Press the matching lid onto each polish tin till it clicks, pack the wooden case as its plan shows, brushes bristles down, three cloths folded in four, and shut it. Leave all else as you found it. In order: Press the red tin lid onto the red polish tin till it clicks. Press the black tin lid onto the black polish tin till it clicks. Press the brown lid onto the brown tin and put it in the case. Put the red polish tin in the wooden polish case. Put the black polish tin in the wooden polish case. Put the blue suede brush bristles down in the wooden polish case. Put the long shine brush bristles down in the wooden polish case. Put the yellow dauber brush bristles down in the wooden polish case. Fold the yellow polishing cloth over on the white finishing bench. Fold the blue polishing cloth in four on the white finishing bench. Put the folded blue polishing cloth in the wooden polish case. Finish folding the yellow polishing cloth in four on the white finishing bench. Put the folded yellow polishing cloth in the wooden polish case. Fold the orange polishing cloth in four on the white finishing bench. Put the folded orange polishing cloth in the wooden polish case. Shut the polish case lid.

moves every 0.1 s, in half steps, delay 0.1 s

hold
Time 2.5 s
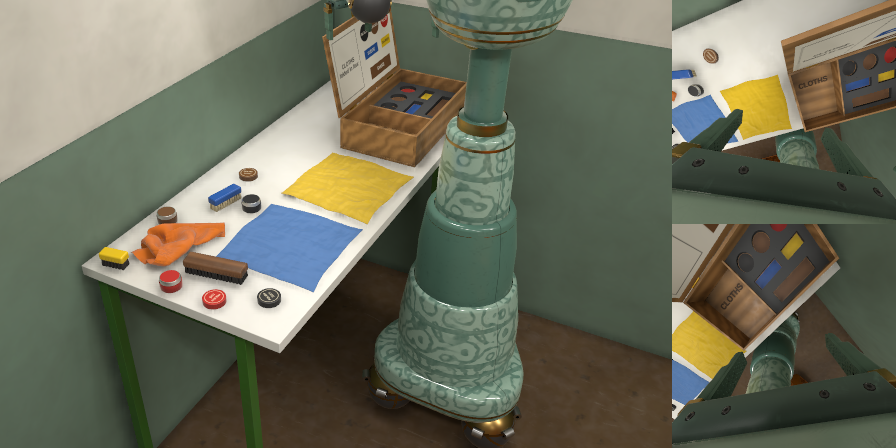C535 R581685754500600500586500552110e634635703 L509676727500600500586500551110e519631656

Re508500509
Re520502523
Re528502529
hold
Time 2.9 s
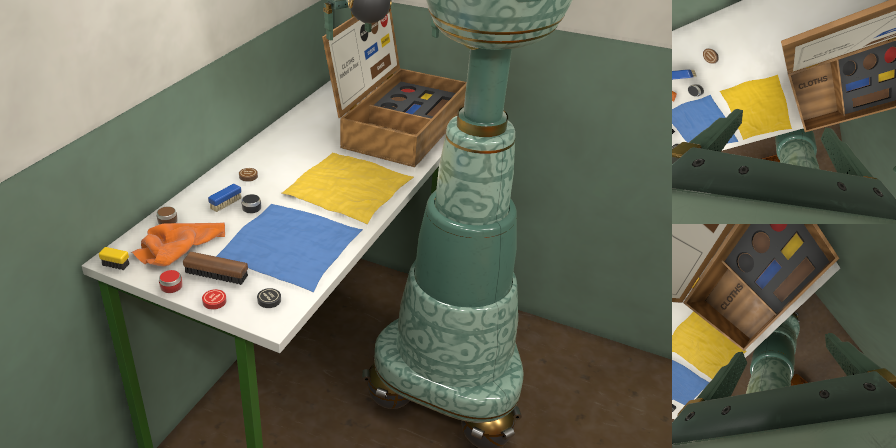C535 R581685754500600501586500552110e637635707 L509676727500600500586500551110e519631656

R500498500
hold
hold
hold
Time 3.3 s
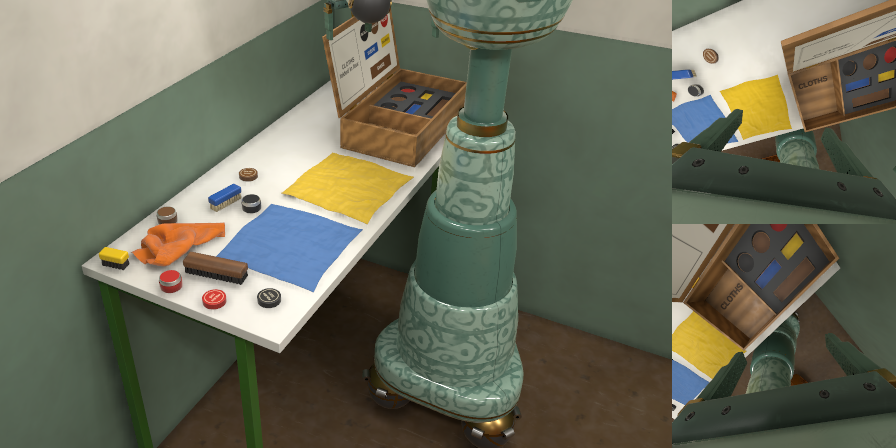C535 R581685754500600500586500552110e637635707 L509676727500600500586500551110e519631656

hold
B499501505
B498505516
B497509531
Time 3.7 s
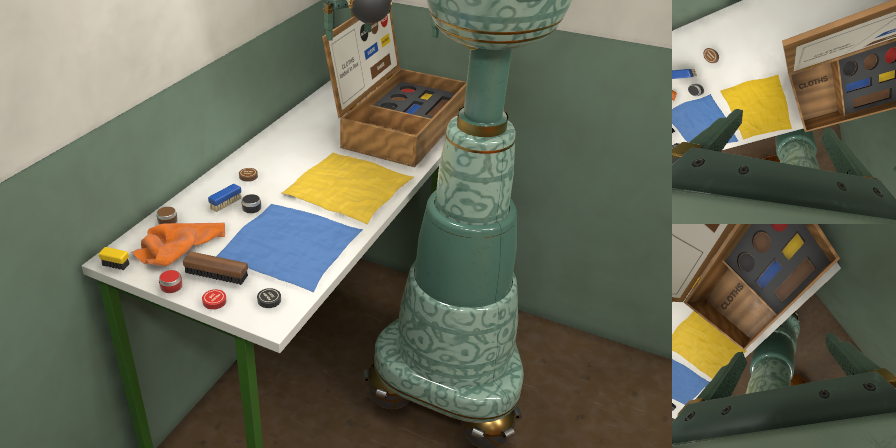C535 R579685753499600500584500554110e636635707 L507676724500600500585500553110e519631654

B495513544
B493517556
B491520566
B490522573
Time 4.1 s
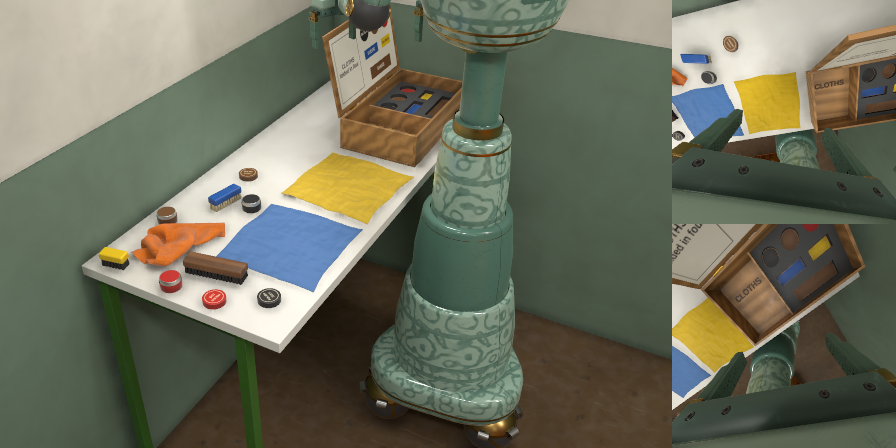C535 R562685744500600500576500566110e625635708 L495676706500600500576500565110e518631637

B490522577
B490522576
B491521573
B492520567
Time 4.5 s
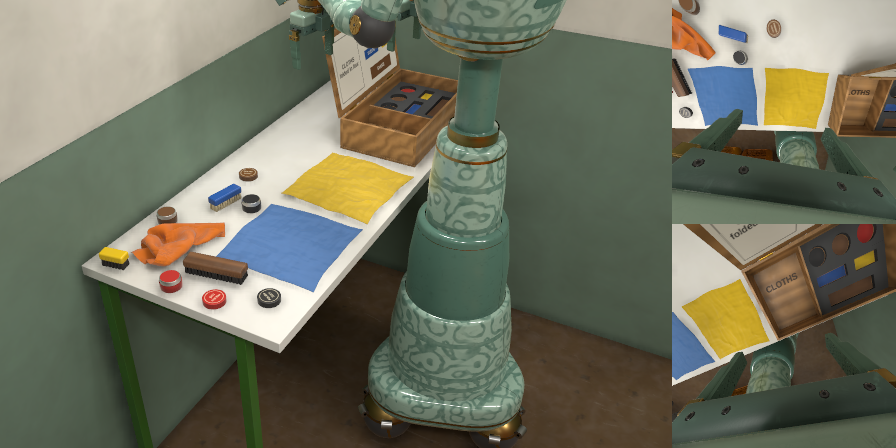C535 R541685727500600500559500580110e610635705 L484676675500600500560500580110e521631613

B493517558
B494514547
B496510533
L503498503 B498506518
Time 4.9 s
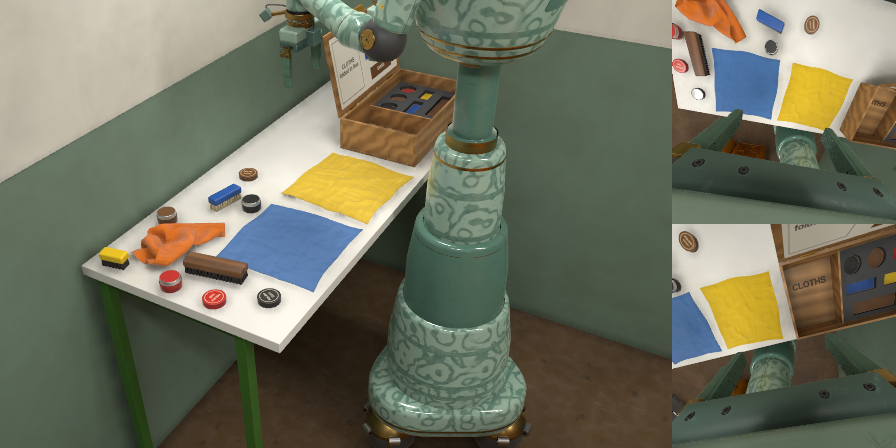C535 R529685713500600500547500588110e601635702 L480676654500600501548499588110e525631598

B499503506
B500505500
B500510499
B500516500
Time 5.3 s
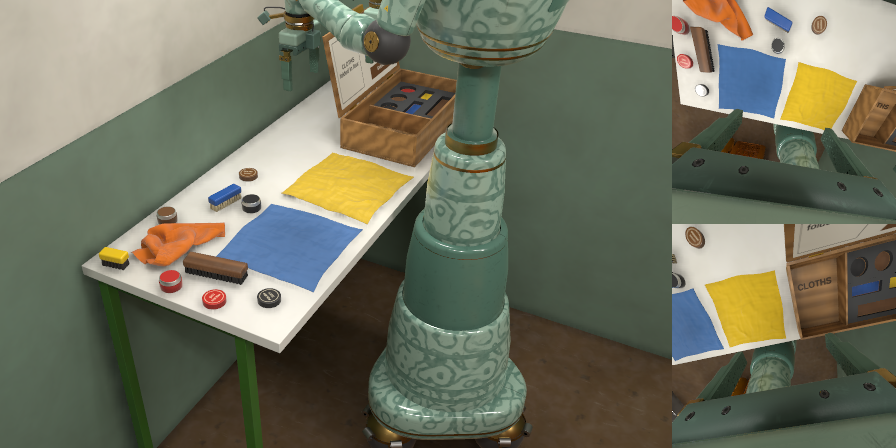C535 R527685711499600500547500589110e599635700 L479676651500600500547500588110e525631595

B500521500
B500526500
B500531500
B500535500
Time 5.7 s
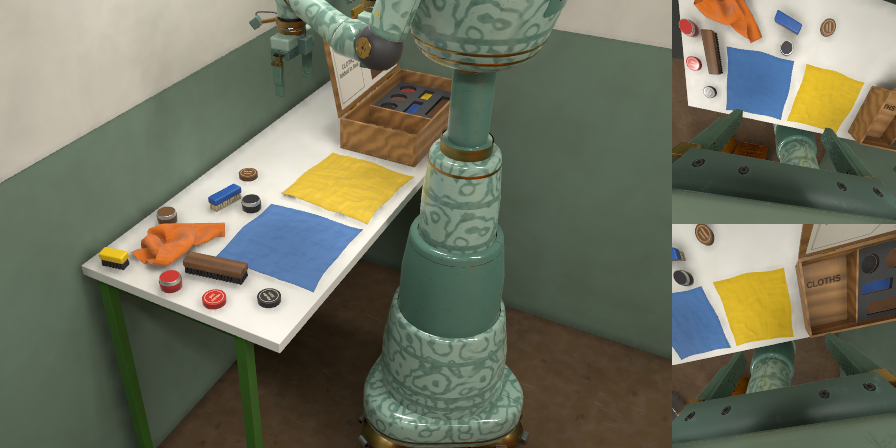C535 R522685700500600500546500589110e595635691 L474676640500600500547500588110e520631586

B500539500
B500542500
B500546500
B500548499
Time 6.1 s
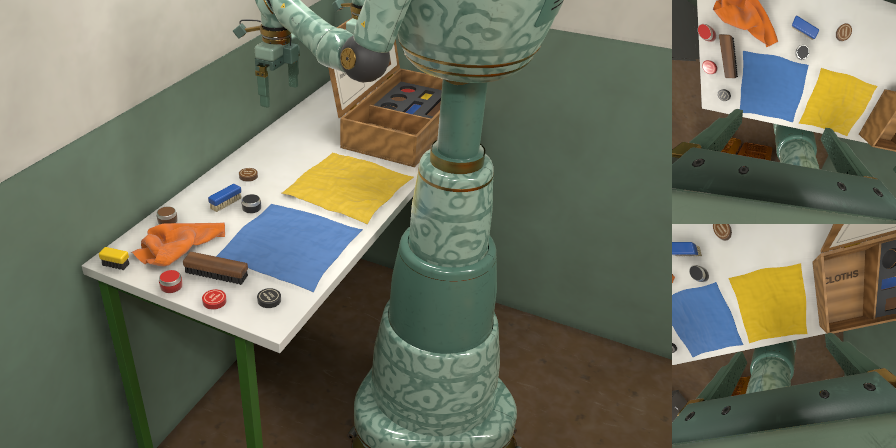C535 R514685687500600500547500589110e586635676 L466676626500600500547500588110e512631571

B500550499
B500552500
B500551500
B500552500
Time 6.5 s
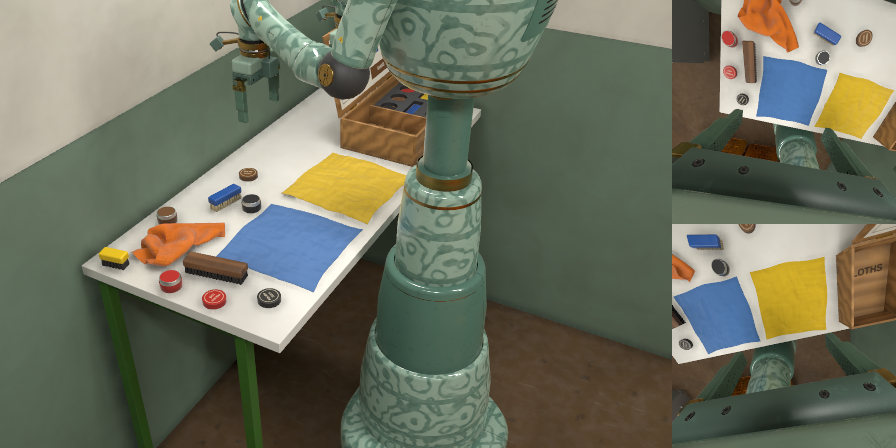C535 R504685668500600500547500588110e576635657 L456676608500600500547500588110e502631552

B500551500
B500550500
B500549500
B500546500
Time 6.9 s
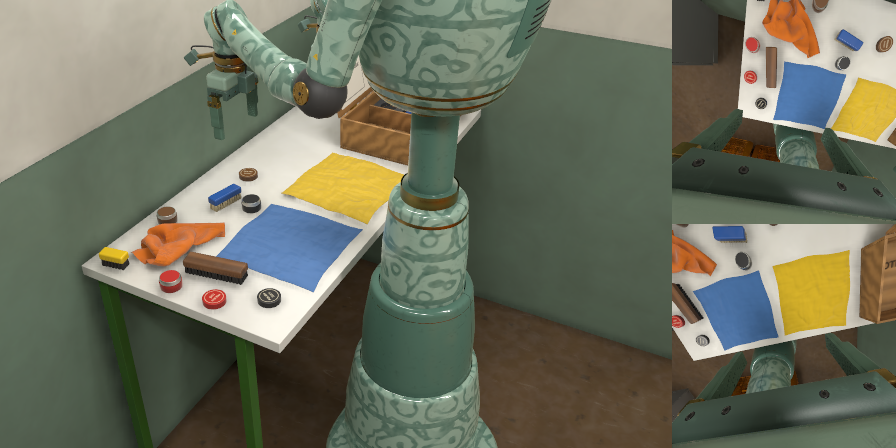C535 R493685647500600500547500588110e567635638 L445676587500600500547500588110e492631533

B500543500
B500539500
B500535499
B500531499
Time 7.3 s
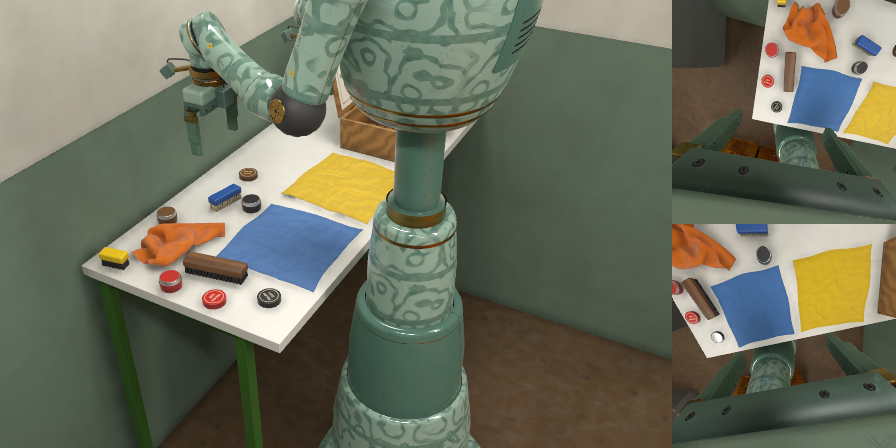C535 R486685633500600500547500588110e559635624 L438676573500600501548500588110e484631519

B500527500
B500522500
B500516500
B500511500
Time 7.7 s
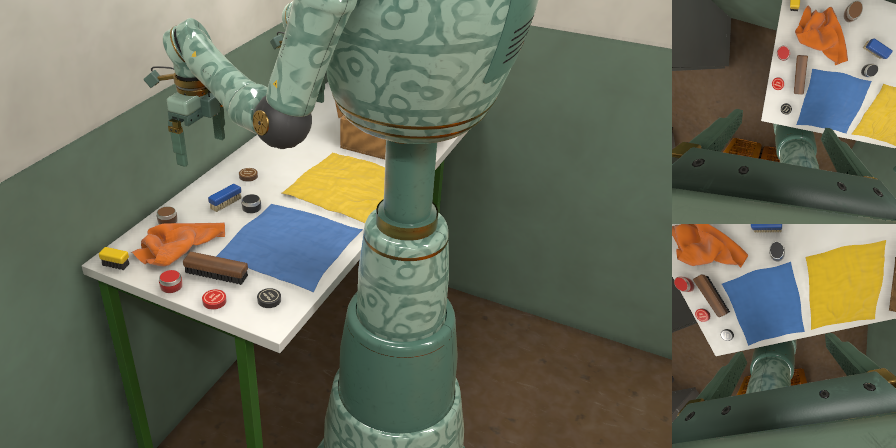C535 R482685626500600500547500588110e554635615 L434676566500600501548499588110e480631510

hold
hold
hold
hold
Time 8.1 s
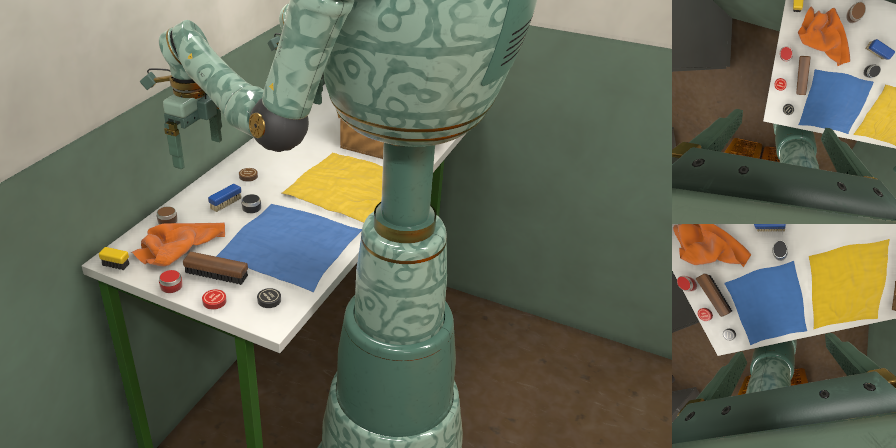C535 R482685625500600500547500588110e554635614 L434676565500600500548500588110e479631509

hold
hold
R500498497500496500500
R500498497500492500496 L501500498500500500496
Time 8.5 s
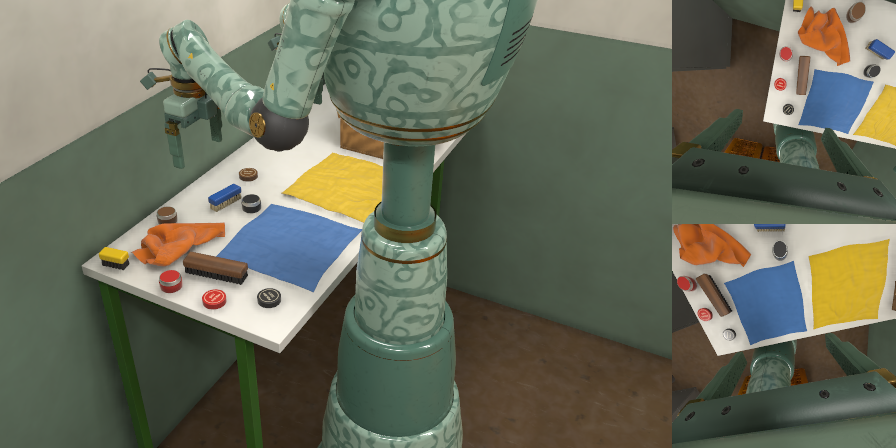C535 R482685625500600500546500589110e554635614 L433676565500600500548500588110e479631509

R500496494500484500500
R499494492500476500493 L500500497500500500497
R500492487500470500500 L498500496
R499492486500466500500 L498500493500500500497
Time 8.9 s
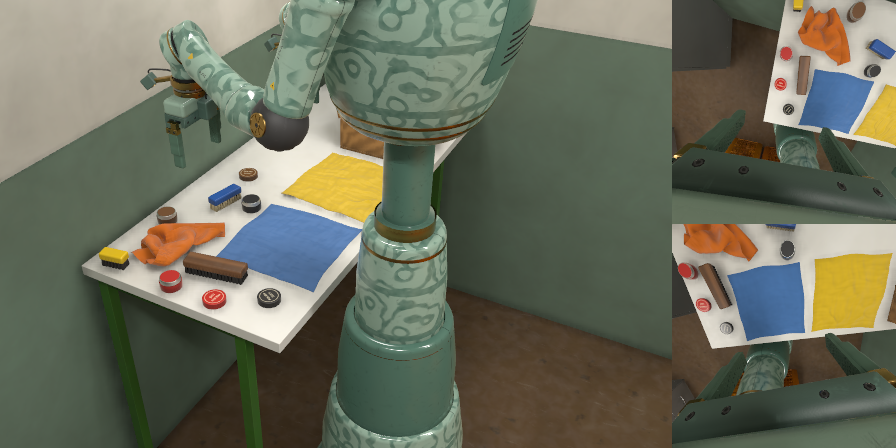C535 R481684623500600500532500595103e554635616 L433676565500600500548500588103e479631509

R499492486500464500497 L500500494
R499492486500464500493 L501500496500500500496
R499492486500464500500 L500500497
R499492486498464499497 L500500494500500500497
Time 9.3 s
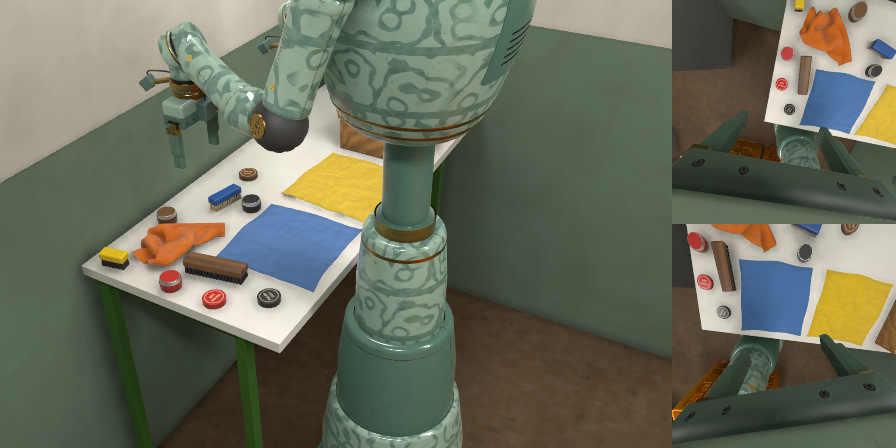C535 R481682621499600501506499600096e554635618 L433677564500600500548500588096e479632508

R499492486498464499500 L500500494
R499492486500464500496 L500500494500500500496
R499492486500466500500 L498500496
R499492486500466500496 L500500497500500500496
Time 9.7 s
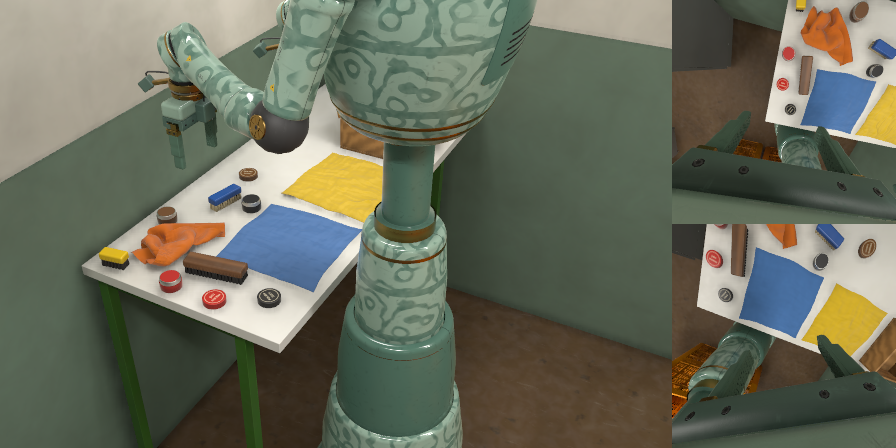C535 R481680617500600500477500597085e553635620 L433677562500600500548500588085e479632507

R499492486500464500500 L501500496
R499492486500464500497 L500500494500498500497
R499492486499464502500 L500500494
R499492486500464500497 L500500494500500500497
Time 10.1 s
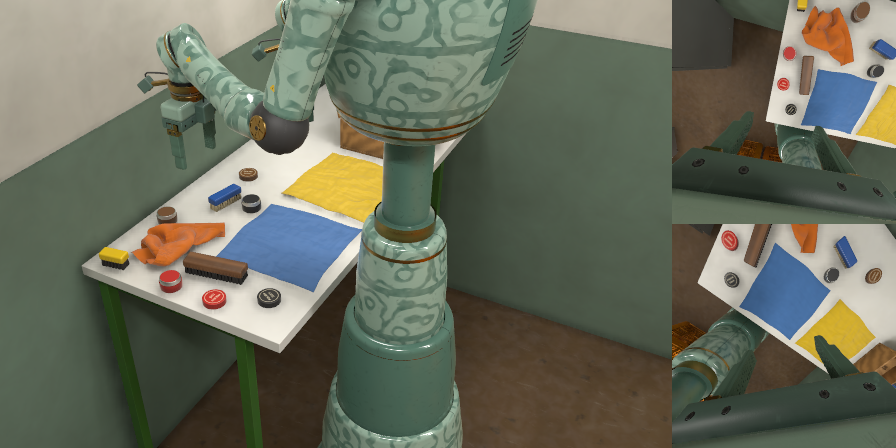C535 R481679614499600500452499588079e553634623 L433677561500600500547500588079e479632507

R499490486498464499500 L500500494
R499490486498466499497 L498500496500500500497
R498492487500468500500 L498500496
R499494489500472500500 L498500496
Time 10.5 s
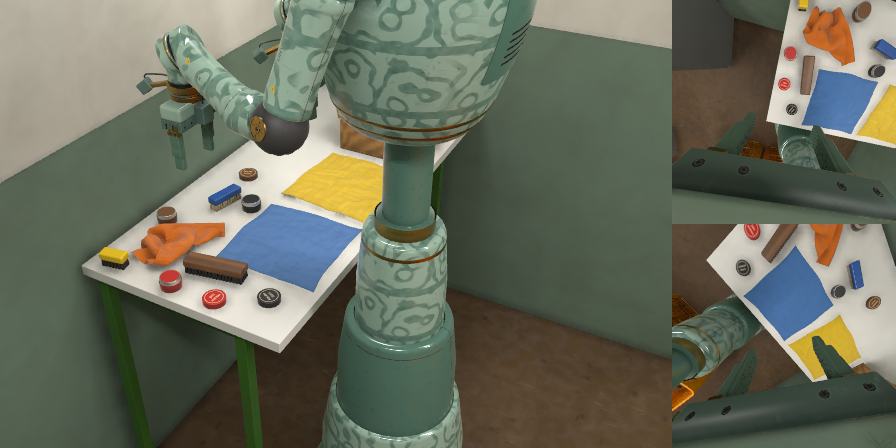C535 R480677612500600500432500574076e551634625 L432677561500600500547500588076e479632506

R499496492500480500500
R500498494500488500500
L501500498
hold
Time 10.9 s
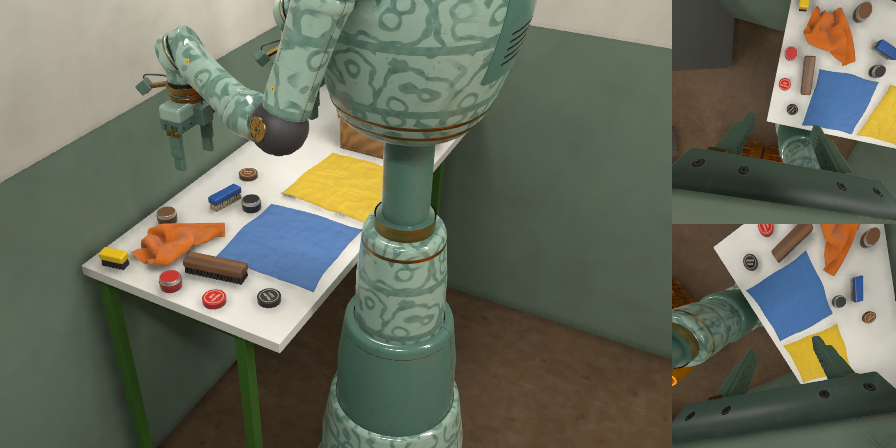C535 R480677611500600500427500568076e550633626 L432677560500600500547500588076e479632506

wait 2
L500500500
R500508500e499508510 L500508500e502510504
R500520500e499520510 L500520500e505522507
R502532501e500532506 L500532500e505536507
R501538498e500540503 L500538500e505542507
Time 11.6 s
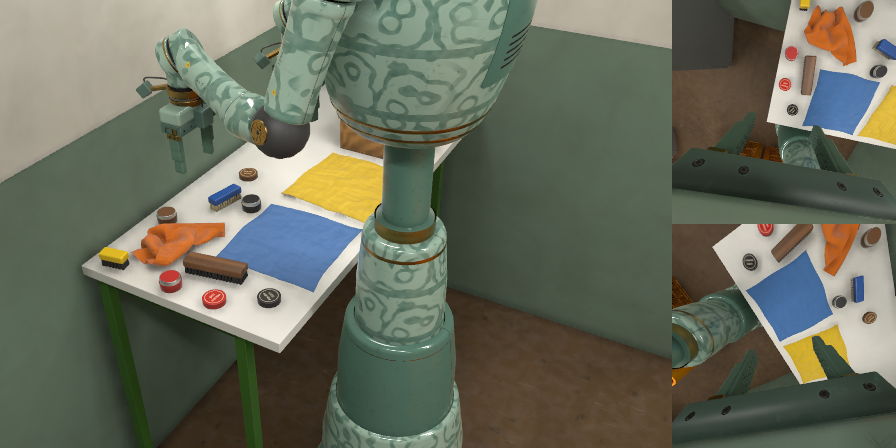C535 R480680611500600500427500568076e550637627 L432680560500600500547500588076e480636506

R501548498e500544506 L503548500e506546505
R500552500e500542506 L503552500e505546504
R500552500e500542506 L500552500e505544504
R500546500e500542503 L500546500e503544505
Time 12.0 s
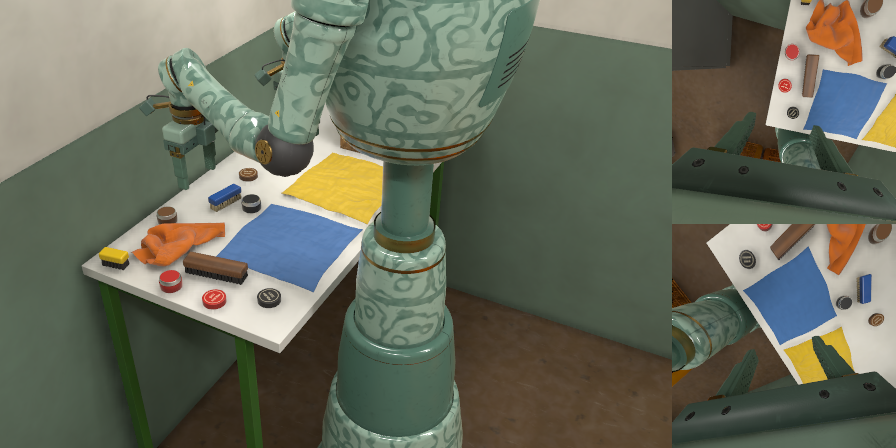C535 R480691611500600500427500568076e550646628 L432692560500600500547500588076e481645507

R500542500e500542503 L500542500e505544504
R500540500e500542503 L501540498e505544504
R500540500e500542503 L501542498e503544505
R500542500e500542503 L500544500e503544505
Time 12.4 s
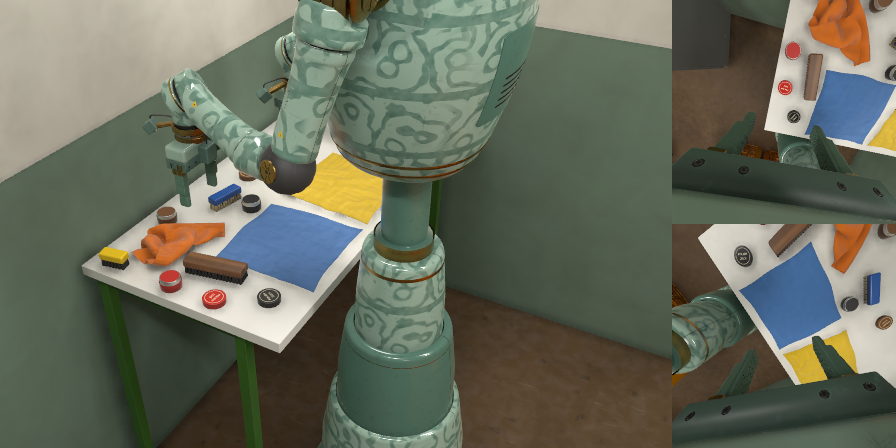C535 R480699611500600500427500568076e550655629 L432699560500600500547500588076e482654508

R500542500e502542501 L502542501e503544505
R500540500e500542500 L502538501e503544505
R501540498e502542501 L500540500e503544505
R501542498e500542503 L501542498e505544507
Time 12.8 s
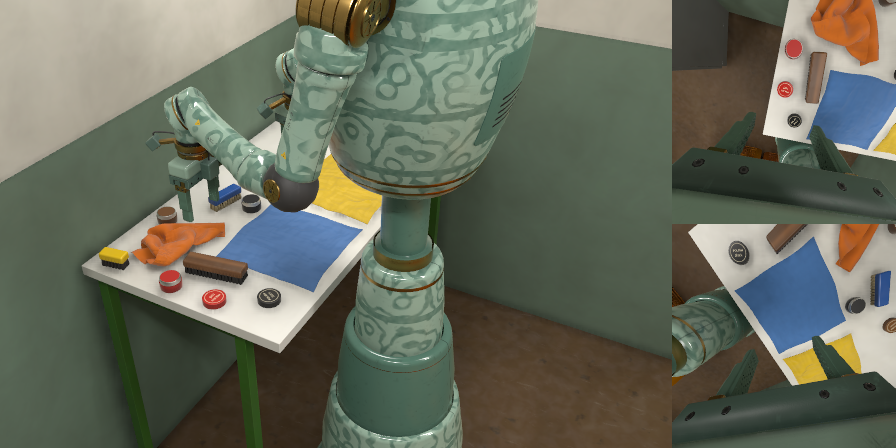C535 R480709611500600500427500568076e550664629 L432709560500600500547500588076e483663509

R500544500e500542503 L501544498e505544507
R500540500e500542503 L500540500e505544507
R500542500e500542503 L500542500e503544508
R500540500e500542503 L500540500e505544510
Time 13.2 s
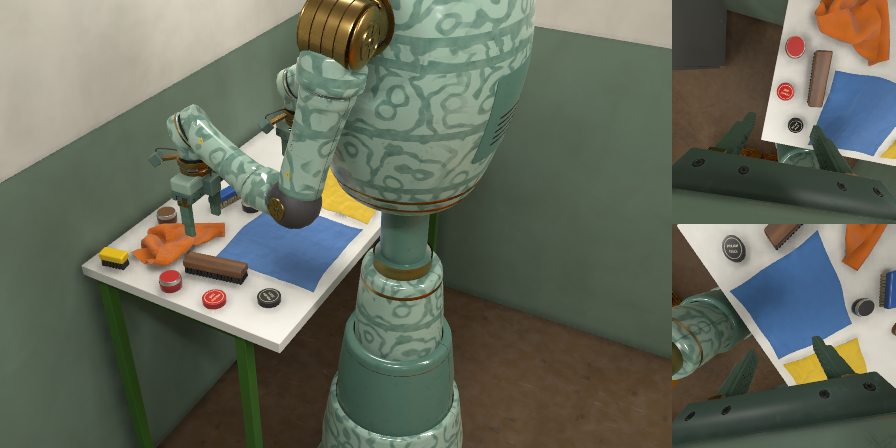C535 R480717611500600500427500568076e550672630 L432717560500600500547500588076e484673510

R502542501e500542503 L500542500e506544508
R502540501e500542506 L500540500e508544509
R501542498e499542504 L501542498e508544512
R500538500e499542504 L502538501e511544515
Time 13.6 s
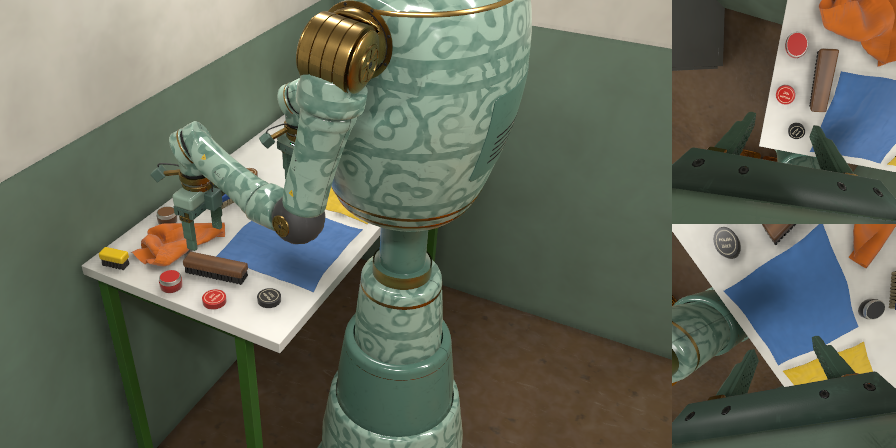C535 R480726611500600500427500568076e550681631 L432726560500600500547500588076e486682512

R500530500e497542503 L500532500e513544519
R500520500e497532503 L501520498e513534522
Re499516504 Le513518519
hold
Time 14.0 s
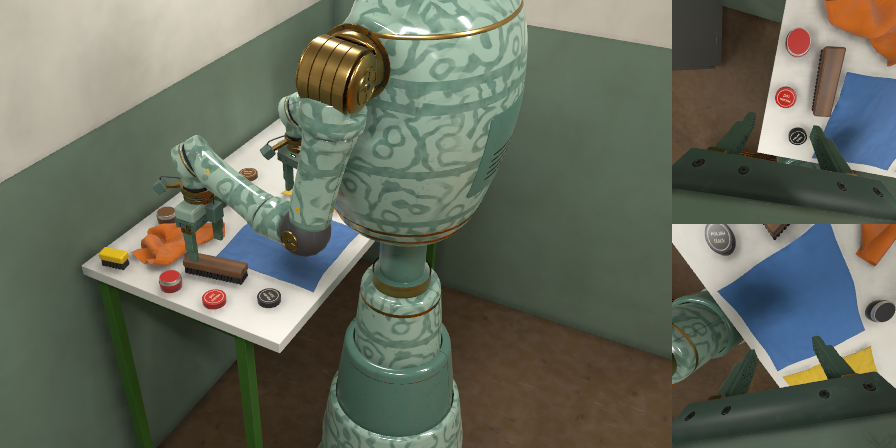C535 R480732611500600500427500568076e549688631 L432732560500600501547499588076e489689516

hold
L500502500
hold
hold
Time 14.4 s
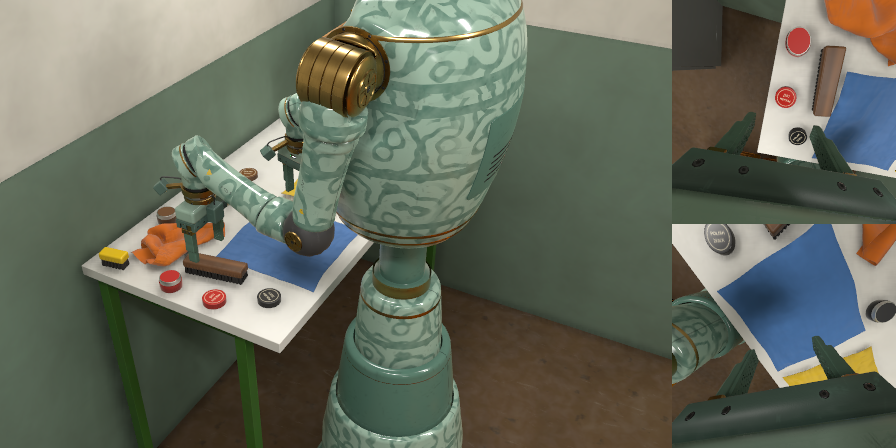C535 R480732611500600500427500568076e549688632 L432732560500600500547500588076e489689516

L500498500
R500498500e500514497 Le505514512
Re498526496 Le507524519
Re497534495 Le509530523
